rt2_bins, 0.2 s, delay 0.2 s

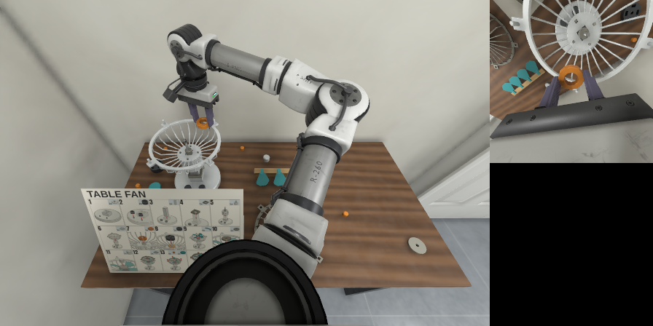R 741 134 296, 1 0 -100, 40 92 0, 43. Base. Head 0 52. Camera 246 0 697, 62 0 -78, 0 -100 0

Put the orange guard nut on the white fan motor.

0 118 145 121 128 128 140 179 128 128 128 128 128
